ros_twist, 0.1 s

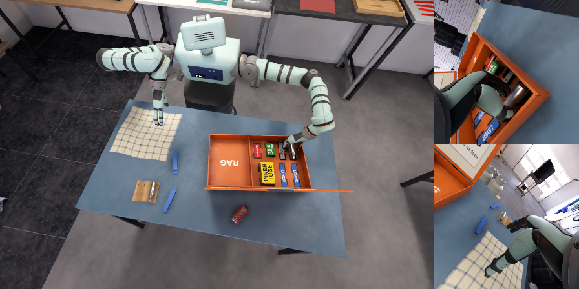R 557 -100 190, 0 0 -100, 100 0 0, 81, tips 13 -10 103, 18 89 104, 3 90 105. L 528 488 21, 18 20 -96, -15 97 17, 33, tips 12 -16 104, 17 -62 104, 3 -61 105. Base. Camera 1045 197 879, -49 -7 -87, -17 99 2

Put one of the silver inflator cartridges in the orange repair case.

right_twist: {linear: {x: 0.000, y: 0.000, z: 0.000}, angular: {x: 0.00, y: 0.00, z: 0.00}}
right_gripper: {position: 0.081}
right_thumb: {thumb_x: 0.000, thumb_y: 0.000, thumb_z: 0.000}
right_index: {index_x: 0.000, index_y: 0.000, index_z: 0.000}
right_middle: {middle_x: 0.000, middle_y: 0.000, middle_z: 0.000}
left_twist: {linear: {x: 0.000, y: 0.010, z: 0.054}, angular: {x: 0.00, y: 0.00, z: 0.00}}
left_gripper: {position: 0.034}
left_thumb: {thumb_x: 0.000, thumb_y: 0.000, thumb_z: 0.000}
left_index: {index_x: 0.000, index_y: 0.000, index_z: 0.000}
left_middle: {middle_x: 0.000, middle_y: 0.000, middle_z: 0.000}
cmd_vel: {linear: {x: 0.000, y: 0.000}, angular: {z: 0.00}}
